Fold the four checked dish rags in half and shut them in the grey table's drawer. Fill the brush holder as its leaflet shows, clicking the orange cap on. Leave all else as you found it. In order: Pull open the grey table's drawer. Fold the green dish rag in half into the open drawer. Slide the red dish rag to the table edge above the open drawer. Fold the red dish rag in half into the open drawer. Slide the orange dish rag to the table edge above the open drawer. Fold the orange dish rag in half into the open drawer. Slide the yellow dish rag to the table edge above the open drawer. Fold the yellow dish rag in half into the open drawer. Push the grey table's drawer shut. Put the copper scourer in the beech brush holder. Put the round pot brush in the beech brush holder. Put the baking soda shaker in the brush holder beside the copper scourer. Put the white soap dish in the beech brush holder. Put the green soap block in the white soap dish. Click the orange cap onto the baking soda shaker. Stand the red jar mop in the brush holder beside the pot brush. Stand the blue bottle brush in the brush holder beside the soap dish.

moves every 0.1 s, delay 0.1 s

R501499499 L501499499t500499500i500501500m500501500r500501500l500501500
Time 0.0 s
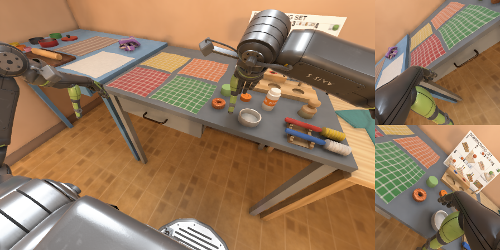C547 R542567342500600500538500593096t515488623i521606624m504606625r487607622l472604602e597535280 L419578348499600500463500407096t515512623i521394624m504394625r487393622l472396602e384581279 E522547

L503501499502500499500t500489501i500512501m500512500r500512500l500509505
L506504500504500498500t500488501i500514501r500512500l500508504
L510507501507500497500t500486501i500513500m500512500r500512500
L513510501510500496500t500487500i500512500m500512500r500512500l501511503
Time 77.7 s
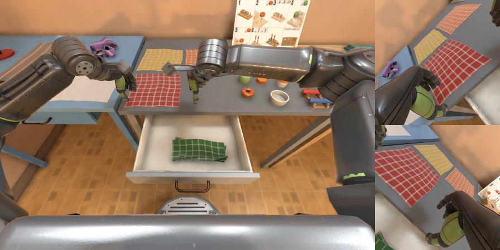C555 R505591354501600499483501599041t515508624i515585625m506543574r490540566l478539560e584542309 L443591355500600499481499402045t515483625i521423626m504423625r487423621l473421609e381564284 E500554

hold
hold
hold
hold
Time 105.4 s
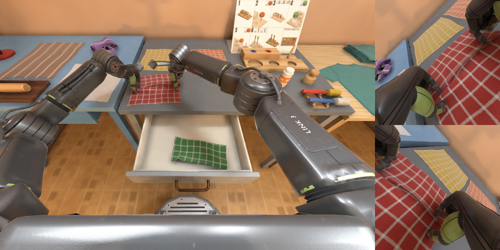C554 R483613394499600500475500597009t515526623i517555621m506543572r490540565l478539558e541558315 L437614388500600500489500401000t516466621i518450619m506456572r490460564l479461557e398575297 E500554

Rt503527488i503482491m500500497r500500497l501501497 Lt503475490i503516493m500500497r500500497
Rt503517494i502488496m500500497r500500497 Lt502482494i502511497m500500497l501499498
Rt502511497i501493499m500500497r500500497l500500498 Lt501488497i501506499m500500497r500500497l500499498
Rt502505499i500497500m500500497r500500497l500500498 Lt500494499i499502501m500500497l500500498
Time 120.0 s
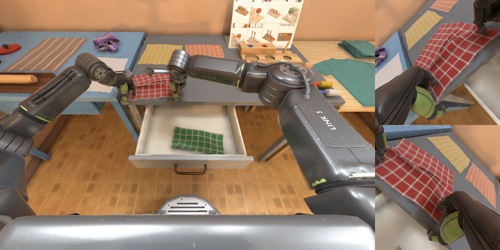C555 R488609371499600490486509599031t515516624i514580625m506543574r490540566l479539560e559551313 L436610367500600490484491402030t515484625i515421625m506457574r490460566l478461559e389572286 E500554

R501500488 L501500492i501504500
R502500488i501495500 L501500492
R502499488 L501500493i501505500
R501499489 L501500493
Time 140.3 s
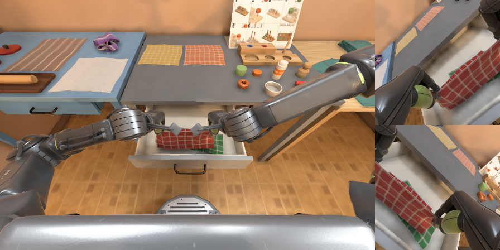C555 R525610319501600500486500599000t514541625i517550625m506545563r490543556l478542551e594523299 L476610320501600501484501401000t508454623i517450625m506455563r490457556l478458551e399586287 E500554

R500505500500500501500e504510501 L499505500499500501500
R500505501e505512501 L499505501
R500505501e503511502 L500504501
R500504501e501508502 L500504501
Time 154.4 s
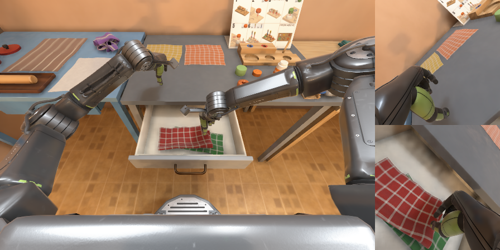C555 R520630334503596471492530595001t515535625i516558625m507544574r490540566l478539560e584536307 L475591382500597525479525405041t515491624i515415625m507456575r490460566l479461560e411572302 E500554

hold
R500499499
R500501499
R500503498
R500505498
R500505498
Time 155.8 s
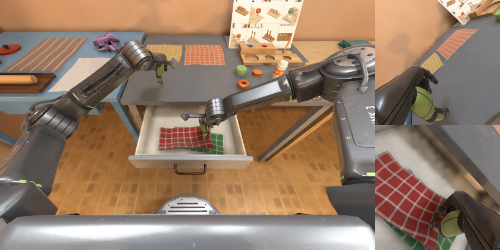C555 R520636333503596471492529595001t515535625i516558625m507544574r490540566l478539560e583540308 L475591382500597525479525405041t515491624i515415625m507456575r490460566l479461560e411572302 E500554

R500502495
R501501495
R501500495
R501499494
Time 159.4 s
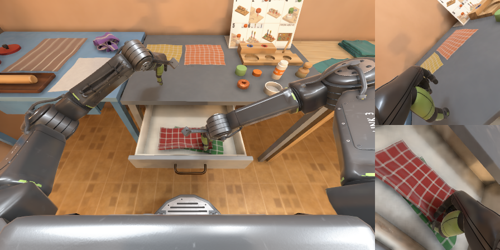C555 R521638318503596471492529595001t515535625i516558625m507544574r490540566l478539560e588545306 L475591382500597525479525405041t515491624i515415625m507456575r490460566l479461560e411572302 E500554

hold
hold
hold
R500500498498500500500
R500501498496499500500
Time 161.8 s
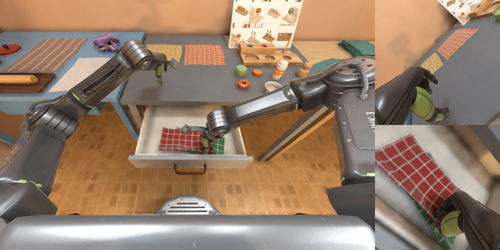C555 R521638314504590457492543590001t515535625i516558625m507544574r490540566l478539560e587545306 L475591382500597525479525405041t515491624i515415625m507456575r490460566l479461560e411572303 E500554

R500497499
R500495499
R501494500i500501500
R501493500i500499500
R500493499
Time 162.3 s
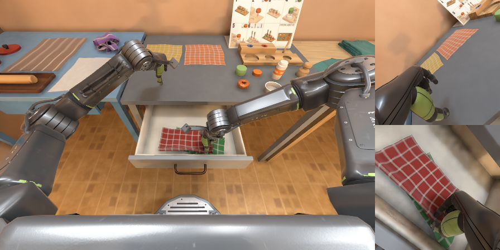C555 R521637314504590457492543590001t515535625i516559626m507544574r490540566l478539560e588544306 L475591382500597525479525405041t515491624i515415625m507456575r490460566l479461560e411572302 E500554

R500492499
R500487501502501500500
R500481505504501500500
R500474508505500500500
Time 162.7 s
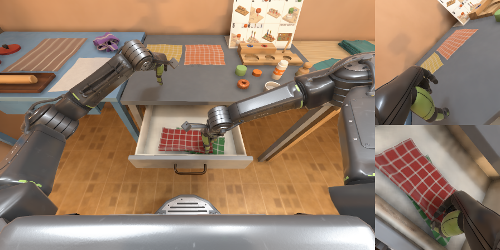C555 R521633314504591458492542590001t515535625i516558626m507544574r490540566l478539560e589541306 L475591382500597525479525405041t515491624i515415625m507456575r490460566l479461560e411572302 E500554

R501468512506500501500
R501465515508500501500
R502465519509499501500
R504466523509499501500
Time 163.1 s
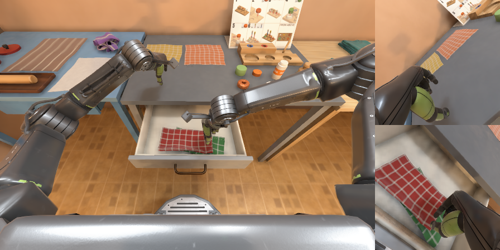C555 R521621320503594467492533594001t515535625i516558626m507544574r490540566l478539560e591534303 L475591382500597525479525405041t515491624i515415625m507456575r490460566l479461560e411572302 E500554

R506469526509499501500
R508471530509499501500e508485491
R510472533509498501500e508488491
R513475535509498501500e510492491
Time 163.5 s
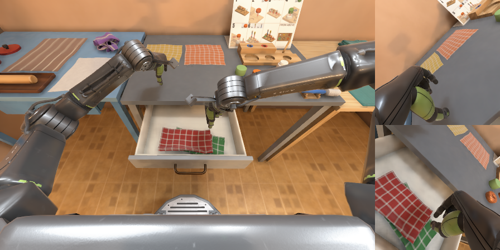C555 R524607332502598480490520597001t515535625i516558626m507544574r490540566l478539560e595527299 L475591382500597525479525405041t515491624i515415625m507456575r490460566l479461560e411572303 E500554

R514478537509498501500
R515481536509498501500
R515484535510499502500
R516487534510499502500
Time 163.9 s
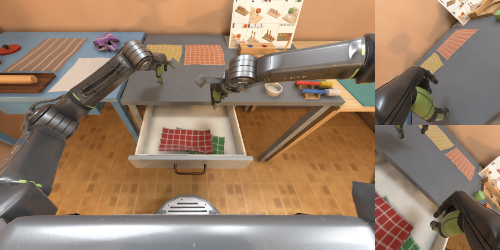C555 R530598348501600493487507599001t515535625i516558626m507544574r490540566l478539560e599525296 L475591382500597525479525405041t515491624i515415625m507456575r490460566l479461560e411572303 E500554

R517488534509498501500
R519489535509498501500
R521490535510498502500
R521493532509499502500e506506497
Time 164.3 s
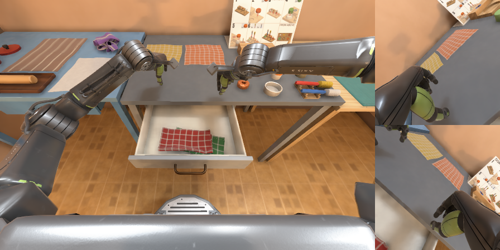C555 R537593364499600506484494599001t515535625i516558626m507544574r490540566l478539560e603527294 L475591382500597525479525405041t515491624i515415625m507456575r490460566l479461560e411572302 E500554

R519495529508499501500e503504499
R515496523507499501500
R512497517505499501500
R507499509
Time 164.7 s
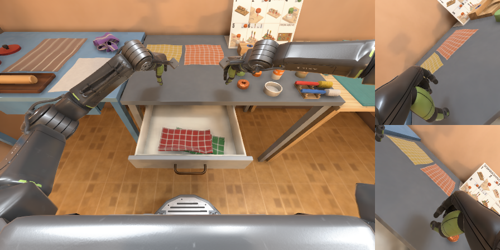C555 R545591377497598518483482597001t515535625i516558626m507544574r490540566l478539560e605529293 L475591382500597525479525405041t515491624i515415625m507456575r490460566l479461560e410572302 E500554

hold
R499498499501500500500
hold
hold
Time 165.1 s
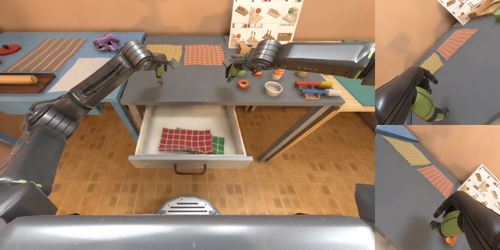C555 R545594382496598520480480596001t515535625i516558626m507544574r490540566l478539560e604532296 L472593384500597525481525405041t515491624i515415625m507456575r490460566l479461560e409575303 E500554

hold
hold
R499499499
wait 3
R495499493499500500500 L499499492498500500500t500486500i500512500
R490499485497500500500 L499499484496500500500
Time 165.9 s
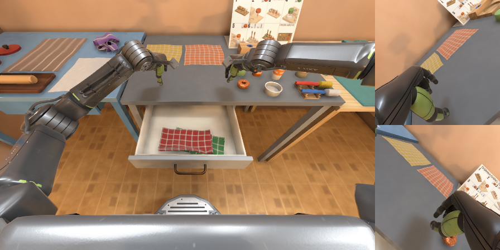C555 R545594382496598520481480596001t515535625i516558626m507544574r490540566l478539560e604532297 L472593384500597525481525405041t515491624i515415625m507456575r490460566l479461560e409575303 E500554

R485499478495501499500 L499500477495499500500t500488500i500512500
R481501474494501499500 L498501473493499500500t500491500i500512500
R479503471493501499500 L498504470492499500500t500491500i500512500
R479505470492501499500 L499506469491499500500t501490500i501511500
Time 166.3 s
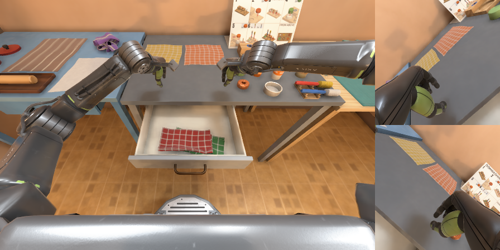C555 R539594374497599514481486597001t515535625i516558626m507544574r490540566l478539560e603531297 L472594375499598518482517403018t515476625i515430626m507456575r490460566l479461560e407575302 E500554

R479507471492501499500 L499507469490499500500t500494500
R481508473492501499500e489494506 L499507471490499500500t500496500
R484509475492501499500 L499509474490499500500t500498499i500504499
R487510477492501499500 L499511478491499500500t501489496i501512496m500500498r500500498l500500498
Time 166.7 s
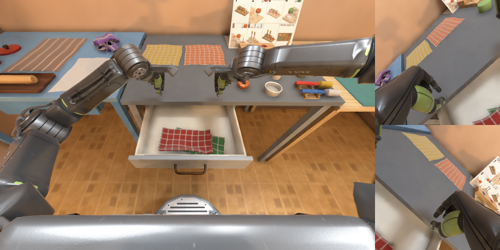C555 R533595359498600502484497599001t515535625i516558626m507544574r490540566l478539560e601526295 L474595360500600504482504402004t515467625i516441626m507456575r490460566l479461560e406574299 E500554

R490511480491501499500 L499511482491499500500t500496499i500504499m500500499r499500500l501500500
R492512482492501499500 L499512485491499500500t501491497i502508497m500500497r500500498l500500498
R495513485493500499500 L499513488492499500500t501487495i502512494m500500497r500500497l501500497
R498515486494500499500 L499516490493500500500t500504502i499493502m500500501r500500501l500500501
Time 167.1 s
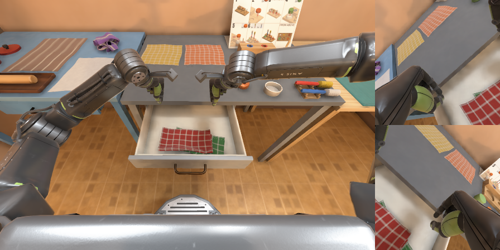C555 R528600350500600490486509599001t515535625i516558626m507544574r490540566l478539560e597526297 L473600352500600491484491402000t516461623i517448624m507456573r490460565l479461559e405576298 E500554

R499519488495500500500 L500520491494500500500r500500502l500500502e498505496
R499523488495500500500 L500524491495500500500t500505502
R499527489495500500500 L500527492496500500500r500500501
R499530490496500500500 L500530493496500500500
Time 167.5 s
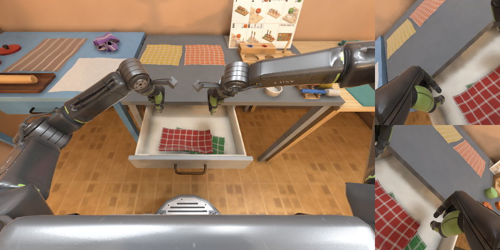C555 R525611347500598482484518597001t515535625i516558626m507544574r490540566l478539560e595532303 L471611349500598482486482403000t515464624i516442625m507456574r490460565l478461559e403581297 E500554

R499532491496500500500 L499533494496500500500
R499534492496500500500e493517507 L500535495495500500500
R499533494496500500500e492517507 L500535497496500500500
R500530496496500500500e493516506 L500532498497500500500
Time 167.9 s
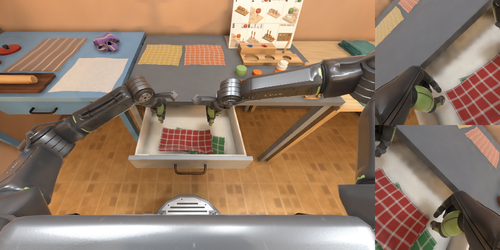C555 R527623341500597475486524596001t515535625i516558626m507544574r490540566l478539560e594537302 L473623345500597475484475404001t515465624i516442626m507456574r490460566l478461559e405585293 E500554

R500525498497500500500 L499526498497500500500
R500520499498500500500 L500519499
R500510499 L500510499499500500500
hold
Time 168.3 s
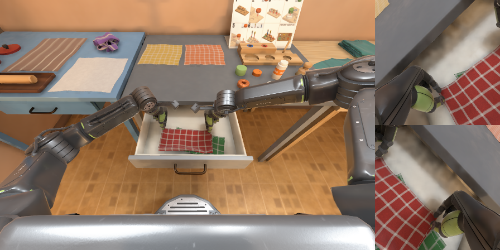C555 R526634340500596470486529595001t515535625i516558626m507544574r490540566l478539560e592543304 L472635344500596471484471406001t515465624i516442626m507456574r490460566l478461559e406589291 E500554

hold
R500499499
hold
R500501499 L500501500
R499504499 L501504500
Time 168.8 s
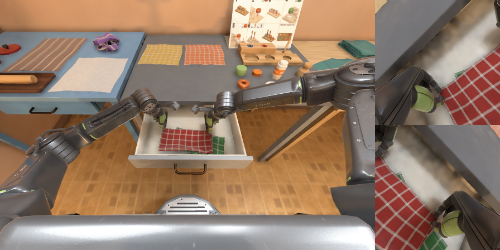C555 R526635340500596471486529595001t515535625i516558626m507544574r490540566l478539560e592543304 L472636344499595470484471406001t515465624i516442626m507456574r490460566l478461559e406589291 E500554

R499506499 L502507500
R499507500 L501507500
R499506500 L501505500
L501503500
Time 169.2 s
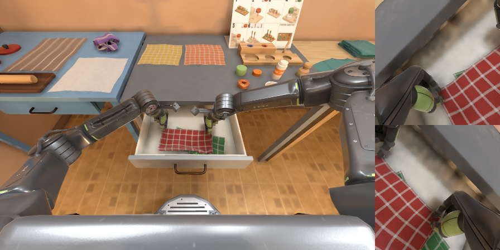C555 R526637340500596470486529595001t515535625i516558626m507544574r490540566l478539560e591545305 L473639345499595470484471406001t515465624i516442626m507456574r490460566l478461559e407590291 E500554

R500500499
R500500499
L500500499
R500500499
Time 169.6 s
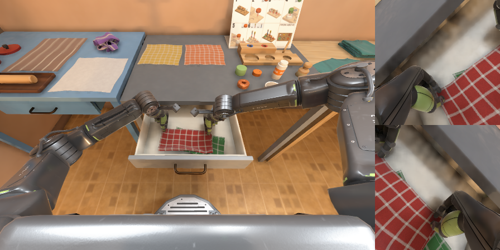C555 R526639340500596471486529595001t515535625i516558626m507544574r490540566l478539560e590546305 L473640345499595470484471406001t515465624i516442626m507456574r490460566l478461559e407590291 E500554

R500500499
hold
R500500499
Li499499500
Ri500501500
R500500499 L500500499
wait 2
R500500498 L500500498
R500500496 L500500497
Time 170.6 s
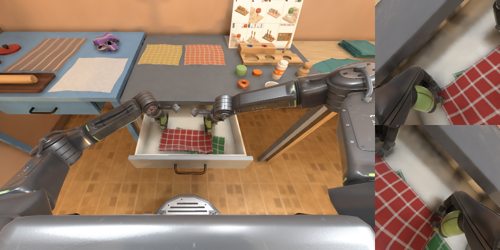C555 R526639340500596471486529595000t515535625i516558625m507544574r490540566l478539560e590546305 L473640345500596470484471406001t515465624i516442625m507456574r490460566l478461559e407590291 E500554

R500500495 L500500496i499498501
R501500494i499502500 L500499495
R501500494 L500500495
R500500494 L499500496
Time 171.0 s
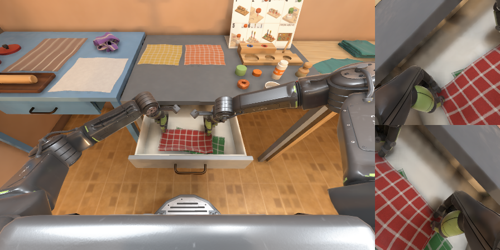C555 R526639338500596471486529595000t515535625i516558625m507544574r490540566l478539560e591546305 L473640344500596471484471406001t515465624i516441626m507456574r490460566l478461559e407591290 E500554

R500499495 L499500496
R501500495 L500500496
R501500495 L500500496
R500500494 L500500496
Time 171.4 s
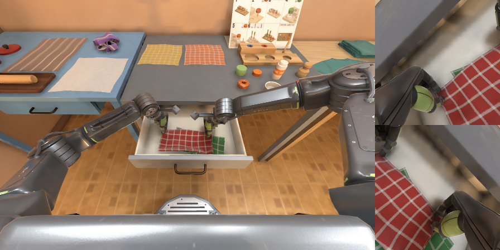C555 R526639337500596471486529595001t515535625i516559625m507544574r490540566l478539560e591546305 L473639343500596470484471406001t515465624i516441626m507456574r490460566l478461559e406591290 E500554

R500500495 L499500496i500499500
Ri499501501
Li500499499
hold
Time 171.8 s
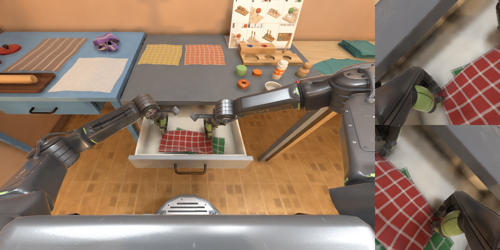C555 R526639335500596471486529595001t515535625i516558625m507544574r490540566l478539560e592546304 L473640342500596470484471406001t515465624i516442626m507456574r490460566l478461559e406591289 E500554

Ri500502501
R501499498 L500498499t500498500
R501497496 L501496497t501491497i501506498m500500499r500500499l501500499
R500496496 L501495496t501484494i502514495m500500497r500500497l501500497
R500496496i499500500 L500496495t502481492i503518493
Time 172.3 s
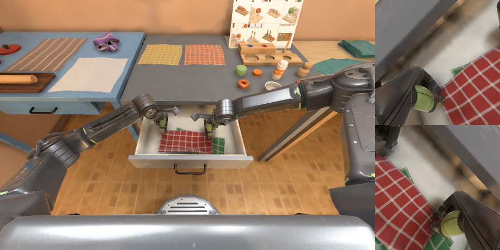C555 R526638335500596471486529595001t515535625i516560626m507544574r490540566l478539560e592546304 L473639341499595470484471406000t516462624i516443624m507456574r490460566l479461559e405591289 E500554

R500497495i500499499 L500497494t501486494i502514494m500500497r500500497l501500497
R500498495 L500498493t501487495i502512495m500500497r500500497l500500498
R500498495i500499499 L500499493t499508502i499494502m500501503r500500502l500500502
R500498495 L500499494l500501503
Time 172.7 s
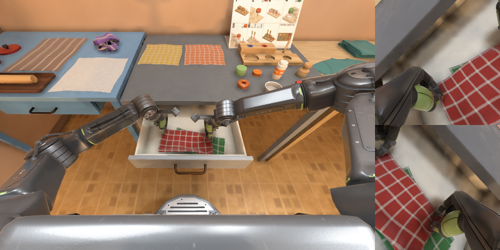C555 R526638333500596471486529595001t515535625i516559626m507544574r490540566l478539560e593545304 L473638339500596470484471406000t516457622i517447623m507456570r490460561l479461555e404591288 E500554

R500499495 L500499494i499495502
R500499495 L500499494t500503501m500499502r500500502l500500502
R500499494 L500499493
R500499494 L500499493
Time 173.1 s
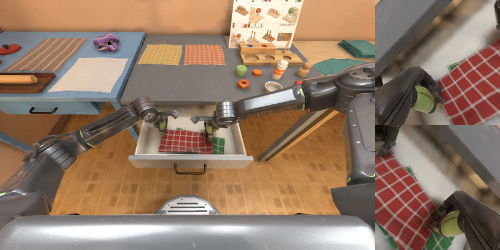C555 R526637331500596471486529595001t515535625i516558625m507544574r490540566l478539560e593545304 L473638337500596470484471406000t515465624i516441625m507457574r490460565l479461559e404591287 E500554

R500499495 L501499493
R500499495 L501499493
R500499495 L500499494
R500499495 L500499494
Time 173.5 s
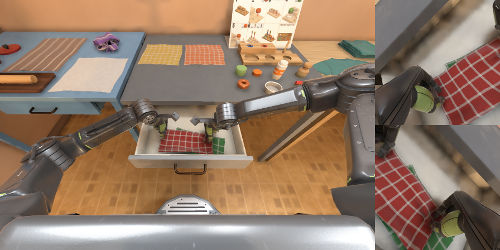C555 R526637329500596471486529595001t515535625i516558625m507544574r490540566l478539560e594546303 L473638334500596470484471406001t515465624i516441626m507456575r490460566l479461559e403592286 E500554

R500499494 L500499493
R500499494 L500499493
R501499495 L500499494
R500499495 L500499494
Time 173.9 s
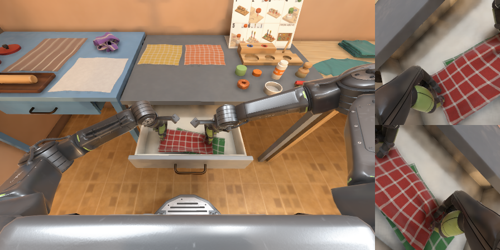C555 R526637327500596471486529595001t515535625i516558625m507544574r490540566l478539560e594546303 L473638332500596470484471406001t515465624i516441626m507456575r490460566l479461559e402592285 E500554

R500500495 L500499494
R500499495 L500499494
R500499494 L500499493
R500499495 L500499493
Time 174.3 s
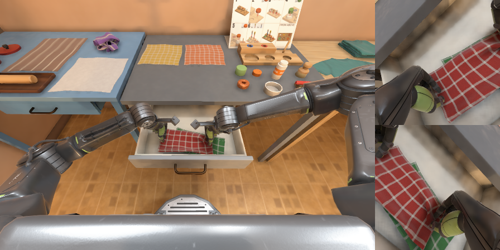C555 R526637325500596471486529595001t515535625i516558625m507544574r490540566l478539560e595546303 L473638329500596470484471406001t515465624i516441626m507456575r490460566l479461559e401592284 E500554

R500499495 L500500493
R500499495 L501499493
R500499494 L501499493
R501499494 L500499494
